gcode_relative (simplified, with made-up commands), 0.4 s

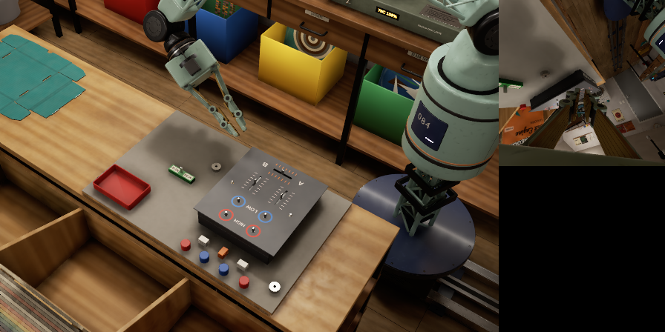R 731 -149 124, -20 85 -49, -88 6 48, 12. Base. Camera 1253 761 1154, -35 -56 -75, -87 49 4

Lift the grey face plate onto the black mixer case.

G91 G1 X-20.0 Y-4.3 Z-2.7 A9.3 B15.6 C-19.6 S11.6
